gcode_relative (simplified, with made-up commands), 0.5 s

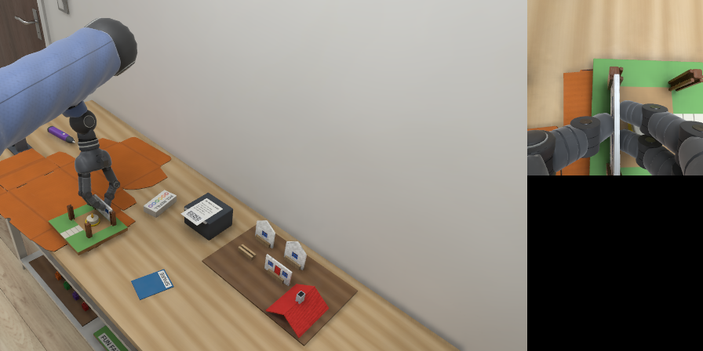R 755 -22 75, -24 -32 -92, -90 44 8, 0, tips 0 -12 176, 15 11 177, -15 11 178. Camera -133 -790 1019, 78 22 -58, 33 -94 10

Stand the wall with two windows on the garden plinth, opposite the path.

G91 G1 X-0.5 Y-0.4 Z-1.9 A0.0 B0.0 C0.0 S9.2
M100 (thumb) 0.0 -8.6 2.0
M100 (index) 0.0 7.5 1.4
M100 (middle) 0.0 8.3 1.5
